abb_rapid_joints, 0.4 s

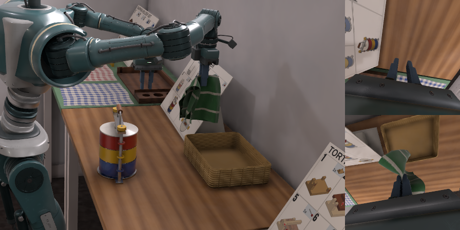R joints 108 38 -101 83 -76 92 -127, 527 -211 1140, 1 1 -100, -17 -99 -1, 3. L joints 87 38 -98 76 90 -80 -63, 548 234 981, -1 0 -100, -98 20 1, 22. Torso joints 482. Base. Camera -431 -1652 1668, 48 80 -35, 87 -48 8
T_ROB_R: MoveAbsJ [107.6,38.2,-100.5,82.7,-76.2,91.7,-126.8], vmax, fine, tool0;
T_ROB_R: g_MoveTo 2.7;
T_ROB_L: MoveAbsJ [86.9,37.8,-97.5,76.2,90.4,-80.5,-63.3], vmax, fine, tool0;
T_ROB_L: g_MoveTo 22.1;
Set_torso [481.8];
Set_base [0.0,0.0,0.0];

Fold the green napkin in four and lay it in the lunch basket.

T_ROB_R: MoveAbsJ [103.7,41.0,-101.3,69.3,-79.7,91.3,-142.4], vmax, fine, tool0;
T_ROB_R: g_MoveTo 0.0;
